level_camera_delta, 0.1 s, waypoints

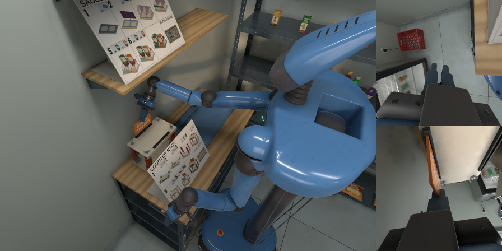R -251 876 872, -34 79 -52, 84 0 -55, 3. L -68 1027 355, -41 90 -13, 70 40 59, 12. Base. Camera 1984, 2 73 69, 100 -2 0

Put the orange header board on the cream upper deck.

R500501498500500500497 L500500500501500500500 B500500500
